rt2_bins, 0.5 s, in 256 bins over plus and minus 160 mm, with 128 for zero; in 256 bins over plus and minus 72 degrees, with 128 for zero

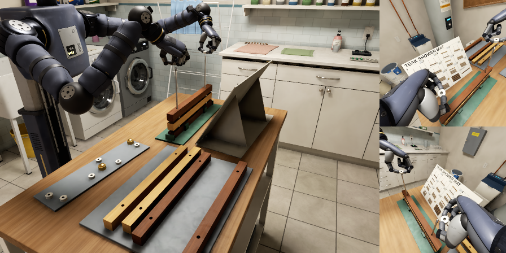R 567 -70 295, -9 38 -92, 97 23 0, 5, tips 17 32 106, 19 60 108, 7 45 63, -10 43 56, -22 42 51. L 645 204 280, -23 -31 -92, -80 60 0, 7, tips 17 -31 107, 18 -61 108, 7 -45 62, -10 -43 56, -22 -42 51. Base. Camera 785 -1032 550, -15 88 -46, 99 17 -1

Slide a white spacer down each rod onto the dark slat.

0 126 140 116 128 128 128 255 128 128 128 128 128 128 128 128 128 128 128 128 128 128 128 128 128 128 128 128 128 255 128 128 128 128 128 128 128 128 128 128 128 128 128 128 128 128 128 128
